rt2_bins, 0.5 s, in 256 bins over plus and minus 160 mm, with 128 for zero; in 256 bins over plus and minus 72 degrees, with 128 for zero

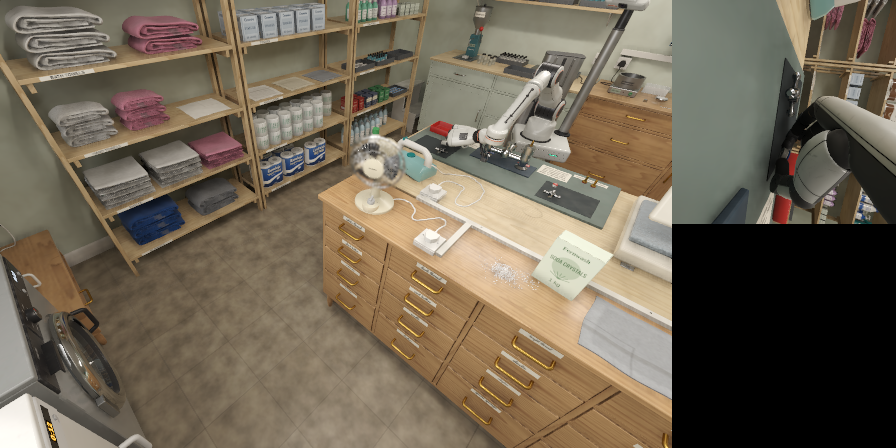R 476 -451 881, -80 -20 -56, 24 -97 0, 6, tips 24 47 154, 26 83 156, 9 64 89, -14 61 80, -31 60 73. Base. Camera 2167 -426 1662, -69 -29 -66, -40 91 2

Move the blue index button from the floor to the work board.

0 128 128 128 128 128 128 234 128 122 129 128 134 130 128 128 128 128 128 128 128 128 128 128 128 128
